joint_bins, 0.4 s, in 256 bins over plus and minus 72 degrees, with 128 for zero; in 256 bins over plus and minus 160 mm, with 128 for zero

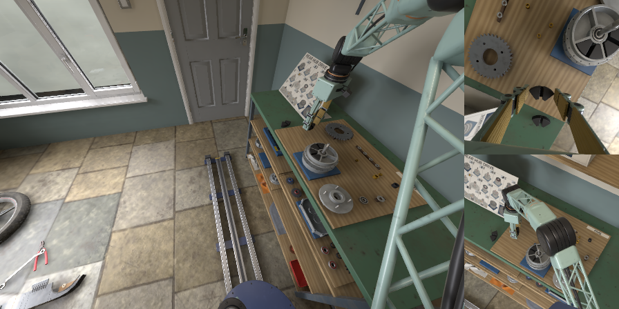R joints -37 46 77 0 56 132, 765 554 113, 1 1 -100, -100 9 -1, 71. Torso joints 42. Camera 26 272 646, 38 52 -77, 81 -59 0

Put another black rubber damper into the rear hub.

132 115 148 128 121 69 95 128
